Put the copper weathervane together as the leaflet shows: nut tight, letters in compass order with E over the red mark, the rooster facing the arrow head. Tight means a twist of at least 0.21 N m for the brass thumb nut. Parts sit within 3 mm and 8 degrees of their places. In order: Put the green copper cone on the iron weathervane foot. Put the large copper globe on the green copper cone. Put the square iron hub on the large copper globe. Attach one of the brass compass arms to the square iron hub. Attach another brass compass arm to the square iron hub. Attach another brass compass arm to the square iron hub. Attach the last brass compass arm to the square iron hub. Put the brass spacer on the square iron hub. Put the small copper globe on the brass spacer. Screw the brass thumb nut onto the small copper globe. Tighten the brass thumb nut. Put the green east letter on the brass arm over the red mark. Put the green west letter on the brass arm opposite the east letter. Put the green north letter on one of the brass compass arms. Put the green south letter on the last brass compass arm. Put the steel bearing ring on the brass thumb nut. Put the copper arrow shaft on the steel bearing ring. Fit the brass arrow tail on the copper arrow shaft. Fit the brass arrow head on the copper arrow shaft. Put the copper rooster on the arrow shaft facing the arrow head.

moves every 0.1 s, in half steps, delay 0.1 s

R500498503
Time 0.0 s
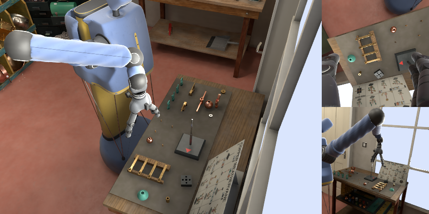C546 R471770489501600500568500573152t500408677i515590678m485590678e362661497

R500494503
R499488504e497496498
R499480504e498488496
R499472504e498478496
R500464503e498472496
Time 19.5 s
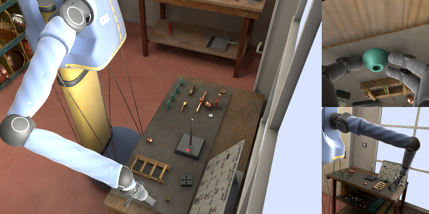C546 R469847437517592534422491562046t500465660i515534661m485533661e368701426

Rt500504497i500495497m500499498
Ri500494497m500500499
Rt500508497i500490497m500496499
R499498502m500496499
hold
Rt500509497i500488497m500496499
hold
Rt500510496i500488496m500495498
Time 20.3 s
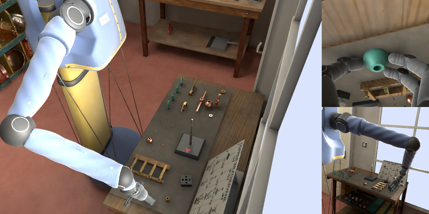C546 R469847437517592534422491563042t500467659i515535661m485528659e368701426

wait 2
R498478503
R499456504
R508436510
R518428523
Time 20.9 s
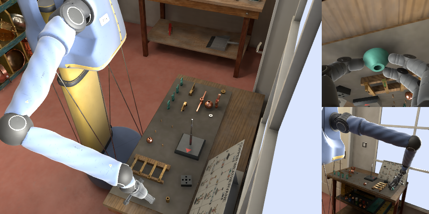C546 R469842437517592534423491563041t500467659i515535661m485527658e366699426

R536428542
R554432560
R561436567i500487495
R562438568
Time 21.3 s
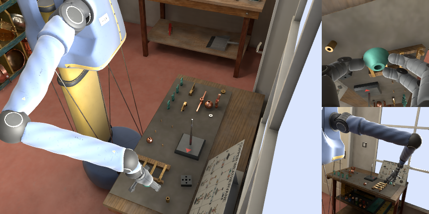C546 R478827447517592534423492563040t500468659i515535661m485526658e366696425

R562438568
R561436570
R561436567
R559438569
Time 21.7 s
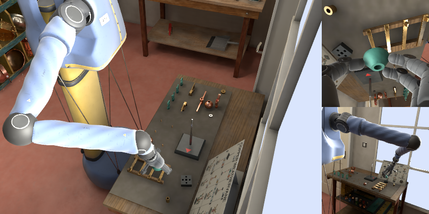C546 R491814462517592534423491563040t500468659i515534661m485526658e372698425

R562436568e556516497
R561436570
R561436570
R559438569
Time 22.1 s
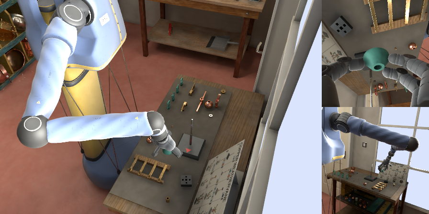C546 R504801476517592534423491563040t500468659i515534661m485526658e383702425

R559438569
R562436568
R561436570
R561436570
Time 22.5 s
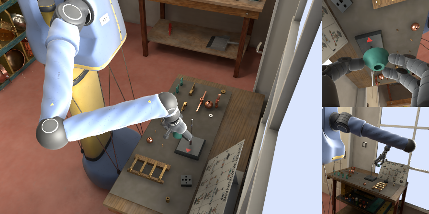C546 R517788491517592535423491563040t500468659i515534661m485526658e398706426

R562436568e590502512
R561440567e587496512
R551458560e574484510
R540482550502498501500e557472506
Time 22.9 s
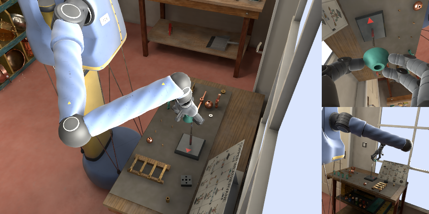C546 R530776505517592535423491563040t500468659i515534661m485526658e417707429

R524510529e527470500
R506528512500500500500e505478496
R497522500e495490497
hold
